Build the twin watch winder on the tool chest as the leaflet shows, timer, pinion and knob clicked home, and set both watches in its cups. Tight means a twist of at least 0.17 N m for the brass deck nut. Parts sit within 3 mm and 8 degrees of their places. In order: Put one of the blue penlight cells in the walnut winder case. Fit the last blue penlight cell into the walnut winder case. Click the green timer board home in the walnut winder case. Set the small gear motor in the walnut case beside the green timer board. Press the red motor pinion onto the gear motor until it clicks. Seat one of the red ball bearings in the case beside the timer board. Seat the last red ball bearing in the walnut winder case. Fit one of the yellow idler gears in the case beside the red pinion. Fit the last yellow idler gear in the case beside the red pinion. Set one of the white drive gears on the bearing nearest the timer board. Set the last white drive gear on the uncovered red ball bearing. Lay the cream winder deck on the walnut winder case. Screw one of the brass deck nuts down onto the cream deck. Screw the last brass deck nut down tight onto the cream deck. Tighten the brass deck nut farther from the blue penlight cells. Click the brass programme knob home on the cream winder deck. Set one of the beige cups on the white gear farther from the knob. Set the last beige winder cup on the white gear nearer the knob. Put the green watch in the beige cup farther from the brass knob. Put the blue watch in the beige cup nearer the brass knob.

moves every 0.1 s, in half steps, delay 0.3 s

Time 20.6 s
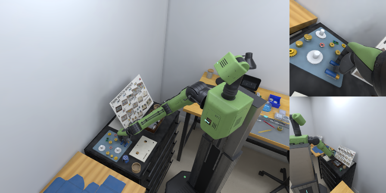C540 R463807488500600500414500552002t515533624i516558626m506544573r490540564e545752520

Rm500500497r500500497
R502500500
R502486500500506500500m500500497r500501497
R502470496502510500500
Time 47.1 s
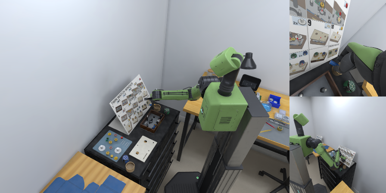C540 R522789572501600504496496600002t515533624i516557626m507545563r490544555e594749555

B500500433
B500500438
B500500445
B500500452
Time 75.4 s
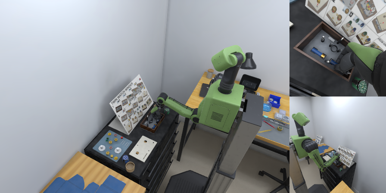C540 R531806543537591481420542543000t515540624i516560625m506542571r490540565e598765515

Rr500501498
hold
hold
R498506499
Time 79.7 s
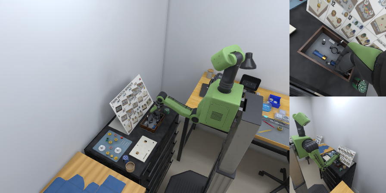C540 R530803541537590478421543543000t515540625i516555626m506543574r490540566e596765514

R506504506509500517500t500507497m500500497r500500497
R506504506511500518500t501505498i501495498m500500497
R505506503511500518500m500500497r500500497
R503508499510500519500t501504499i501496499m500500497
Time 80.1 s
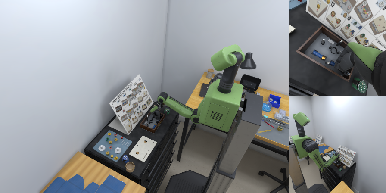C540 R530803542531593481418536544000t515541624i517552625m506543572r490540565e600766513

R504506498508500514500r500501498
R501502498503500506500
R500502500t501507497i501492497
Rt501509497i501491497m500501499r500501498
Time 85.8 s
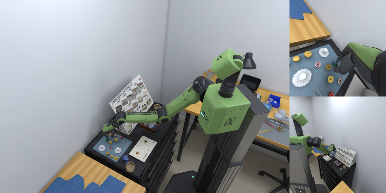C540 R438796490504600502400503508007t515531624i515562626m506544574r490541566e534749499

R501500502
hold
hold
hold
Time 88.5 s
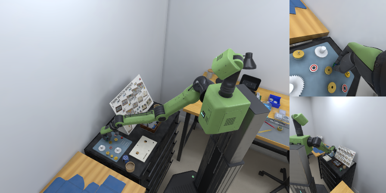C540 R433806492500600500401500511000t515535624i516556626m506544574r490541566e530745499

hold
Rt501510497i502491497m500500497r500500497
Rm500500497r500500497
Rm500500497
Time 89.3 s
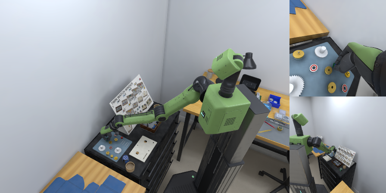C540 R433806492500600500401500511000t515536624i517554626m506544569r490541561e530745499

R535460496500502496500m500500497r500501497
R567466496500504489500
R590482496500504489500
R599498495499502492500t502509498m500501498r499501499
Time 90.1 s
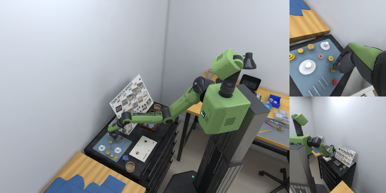C540 R454798491506600500401506513000t515536624i517554626m506544563r490542556e549758505

R592512541500508506500
R580516554501508508500
R555522546503506507500
R530526529501502504500
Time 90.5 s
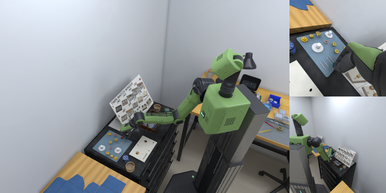C540 R475800494505600499402505518000t515536624i517554626m506545562r489543556e569764514

R509518514501500502500
R501508504
hold
hold
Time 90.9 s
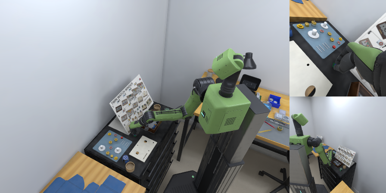C540 R485804503500600500402500521000t515536624i517554626m506545562r489543556e579763522

hold
Rt503509497r500501500
R500502500
R501508502498502501500
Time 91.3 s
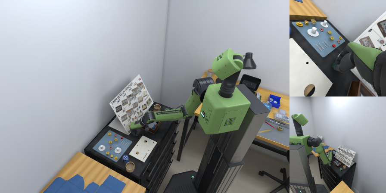C540 R485805503500600500402500521000t515536624i517554626m506545562r489543556e579763522

R501514504496504501500
R500514504
R499508503498502501500
R500504500
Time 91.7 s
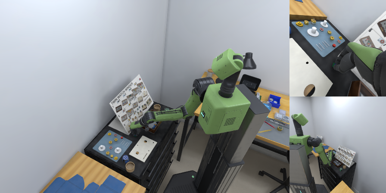C540 R485806503500600499402500522000t516536624i517554626m506545562r489543556e580763522

hold
hold
R499500498
Rt500505499i500495499
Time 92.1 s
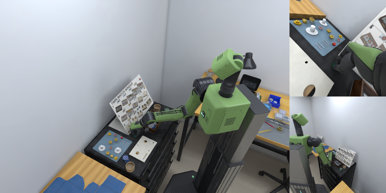C540 R485808504499600498403500524000t516536624i517554626m506545562r489543556e580763522

Rt499500500i500499500
Rt500498500i500501500
Rt500498500i500503500
Rt501497500i500504500
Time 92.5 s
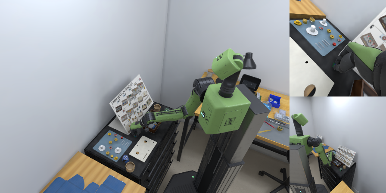C540 R485808503499600498403500523000t516536624i517554626m506545562r489543556e580763522

Rt500495500i499508500m500500502r500499502
R500498500t500497500i499506500m500497504r500499505
Rt500499500i499504499m500499507
Rt499501500i499501499m500500504r500499505
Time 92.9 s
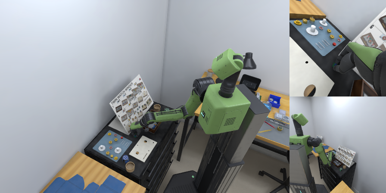C540 R485808503499600498403500523002t516533625i517557626m506545562r489543556e580764522

Rm500500503r500499505
Rm500501504
Rr501499503
R500496500m500501503
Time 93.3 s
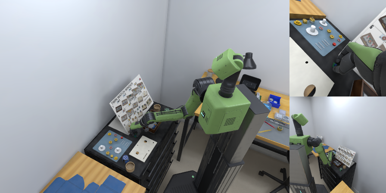C540 R485808503499600498403500523007t516531625i516563625m506543568r489542561e580763522

R500488500500502500500m500500502
R500480500
R500476500500502500500m500500502r500500501
R500480500500502500500
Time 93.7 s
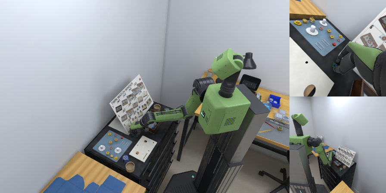C540 R485807504499600498403500524007t515531625i515563625m507544572r490541565e580763522

hold
hold
hold
R500496500
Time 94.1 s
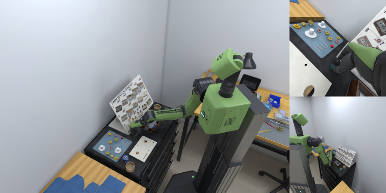C540 R485803504499600498403499525007t515531625i515563625m507544574r490541566e579763523

R500482500e500482500
R500466500e500464500
R500452500e500454500
R502446499e499454503
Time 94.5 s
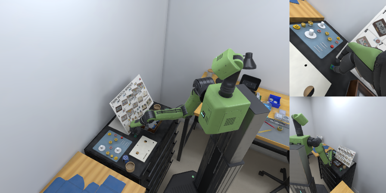C540 R485801504499600498403500525007t515531625i515563625m507544574r490541566e579762523

R500444500e499454503
R500452500e500454500
R500464500e502456499
R500482500e502470499
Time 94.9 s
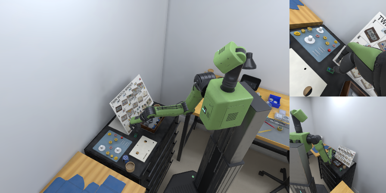C540 R485790504499600498403499525007t515531625i515563625m507544574r490541566e579752523

hold
hold
R500498500
hold
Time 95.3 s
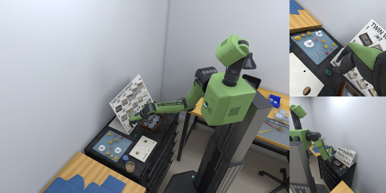C540 R485785504499600498403500525007t515531625i515563625m507544574r490541566e579745523

B500500501
B500500508
B500500523
R499500498 B500500540
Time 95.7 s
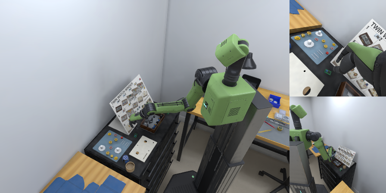C540 R485785504499600498403500525007t515531625i515563625m507544574r490541566e579746523

R499500496 B500500550
B500500549
B500500537
B500500519
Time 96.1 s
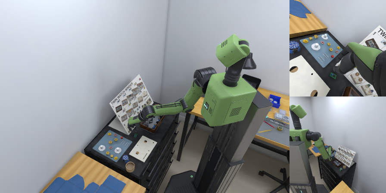C540 R482785493499600498402500517007t515531625i515563625m507544574r490541566e575746521

hold
R501500504
R500500502
hold
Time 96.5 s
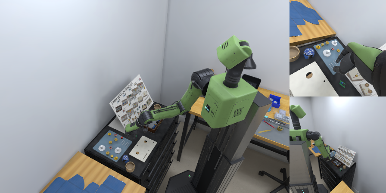C540 R479785480500600498400500508007t515531625i515563625m507544574r490541566e569746516

hold
R500502502501506494500
R500504508502512487500
R498506511501518484500
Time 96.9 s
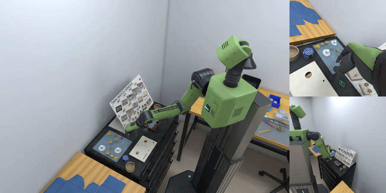C540 R479785481499600498400500509007t515531625i515563625m507544574r490541566e569746516

R496506511501524482500
R498508513502526479500
R496508513502526477500
R496510513504526479500
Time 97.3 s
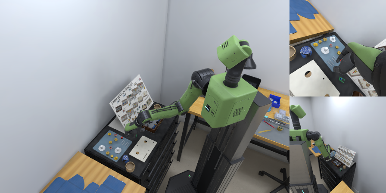C540 R480787483510599498403511521007t515531625i515563625m507544574r490541566e564745513

R496510513504526479500
R497508515504526479500
R497508515504526479500
R499508514505526481500
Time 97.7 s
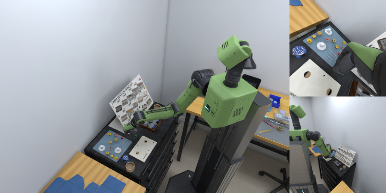C540 R480789486526597496412525540007t515531625i515563625m507544574r490541566e556744509

R501508516505528481500
R501508516507528480500
R499506516507526480500
R499506514507526482500
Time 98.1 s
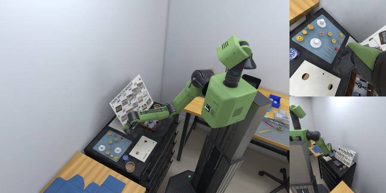C540 R480791488539592492426536557007t515531625i515563625m507544574r490541566e549742505

R501506516507528484500
R503508516507528484500
R503508516507528484500
R501508516509530484500
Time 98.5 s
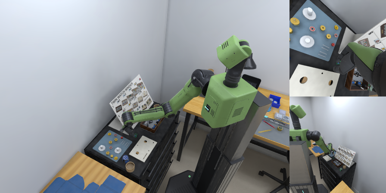C540 R480792491549586487445542572007t515531625i515563625m507544574r490541566e541739502

R501506516510530486500
R501508516510530488500
R503508516510530490500
R503508516510530490500
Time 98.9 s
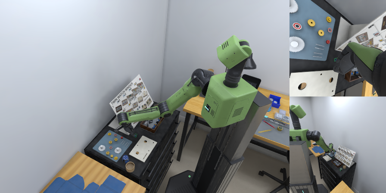C540 R481794494555581481467542584007t515531625i515563625m507544574r490541566e534735500

R503508516511528492500
R505506515513530492500
R507506515513530492500
R507504515515530493500
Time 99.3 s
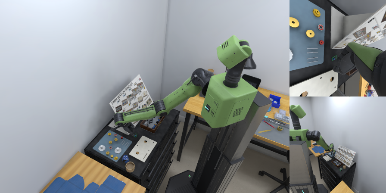C540 R481795497557579475487538592007t515531625i515563625m507544574r490541566e530732498

R508502513515530495500
R508500511516528497500
R508500511516528499500
R508502511518528501500
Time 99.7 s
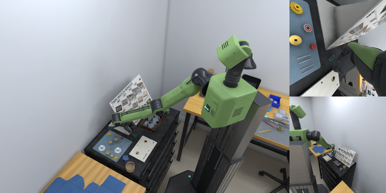C540 R482797500554578470513527595007t515531625i515563625m507544574r490541566e523726496

R507502507519528503500
R507502505522526506500
R507502505522524508500
R507504505522524510500
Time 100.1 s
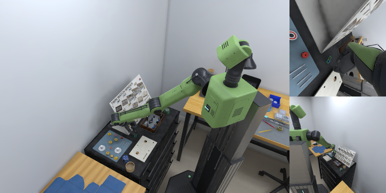C540 R483797502549582470531516594007t515531625i515563625m507544574r490541566e520724496

R505504503520524510500
R504506501521522512500
R506508499519520515500
R506508499515516514500
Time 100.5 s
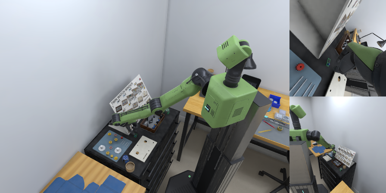C540 R484798503537590476549503587007t515531625i515563625m507544574r490541566e522725496

R504506499510510512500
hold
R502502500502502502500
hold
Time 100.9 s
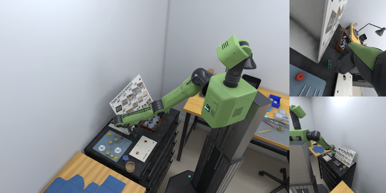C540 R485800503525595483559499581007t515531625i515563625m507544574r490541566e527729497

hold
R500516500500502500500
R502532500498504500500
R500536500498504500500
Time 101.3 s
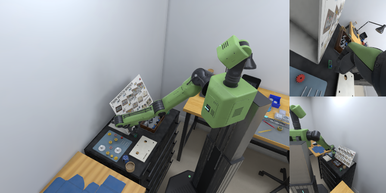C540 R485800503524596484560498580007t515531625i515563625m507544574r490541566e527730497

R500530500498504500500
R500516500
hold
hold
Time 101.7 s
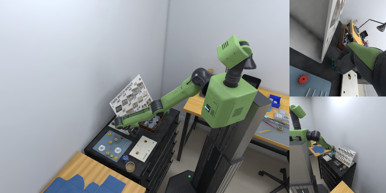C540 R485807503524595482562499578007t515531625i515563625m507544574r490541566e523726494

R500500500
hold
Rt500506500i500496500
hold
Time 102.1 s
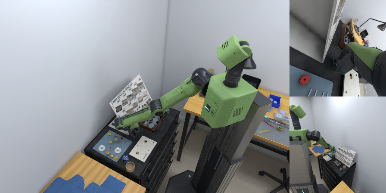C540 R485808503523596482562500578007t515531625i515563625m507544574r490541566e522726494

Rt500506500i500496500
Rt500501499i500495500
Ri500495500
Ri501495500
Ri501494500
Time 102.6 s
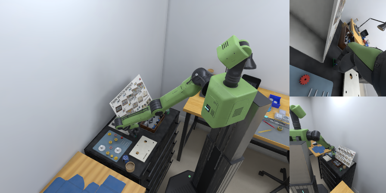C540 R485808503523596482562500578000t515536625i516559625m507544574r490541566e522725494

hold
Rt501505499i501494498m500500499r500500499
Rt501509497i501492496m500500497r500500497
Rt501510497
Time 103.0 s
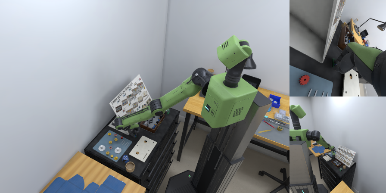C540 R485808503523596482562499578000t515535624i516555627m507544574r490541566e522726494

Rt501511497i502491497m500500497r500500497
Rt501509498m500500497r500500497
Rm500500497
Rm500500497r500500497
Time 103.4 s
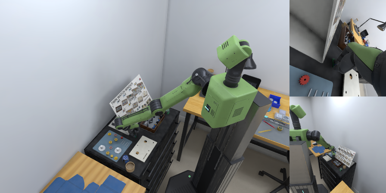C540 R485808503523596482562499578000t515536624i516555625m507544572r490541564e522726494

R500494500
R500480500500496498500m500500497r500500497
R498468500499496492500
R496462501495498485500t501506498i500493497m500500497r500501498
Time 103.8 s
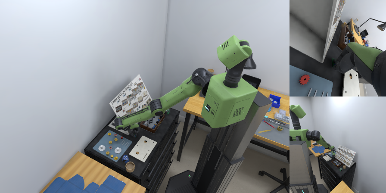C540 R485808503523595482562499578000t515536624i517554626m507544569r490541561e522725494

R494456501490500479500t501505499i500495498m500500499
R494448503487504476500m500500501r499501501
R496444503487506476500m500500502
R498446502488506482500m500500502r500500502
